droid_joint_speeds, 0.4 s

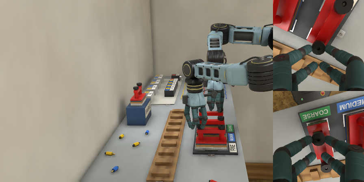R joints 97 16 -104 107 -87 77 -166, 370 15 105, 0 0 -100, 23 97 0, 21, tips 19 -18 130, 19 18 130, -19 13 128, -19 -13 129. L joints 80 60 -86 110 -96 87 166, 449 247 104, 0 0 -100, -45 89 0, 21, tips 19 19 130, 19 -19 130, -19 -9 127, -19 10 127. Torso joints 740. Base. Camera 387 1659 596, 19 -95 -24, -98 -18 -6

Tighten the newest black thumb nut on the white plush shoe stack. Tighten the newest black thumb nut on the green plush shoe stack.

[0.02, 0.10, -0.02, 0.16, -0.01, -0.01, 1.96, 0.97, 0.000, 0.020, -0.010, 0.000, -0.028, -0.017, 0.000, -0.022, -0.011, 0.000, 0.023, -0.011, 0.00, -0.09, 0.00, 0.01, -0.01, 0.01, -1.81, 0.96, 0.000, -0.014, -0.006, 0.000, 0.019, -0.011, 0.000, 0.013, -0.004, 0.000, -0.013, -0.005, 0.000, 0.000, 0.000, 0.000]
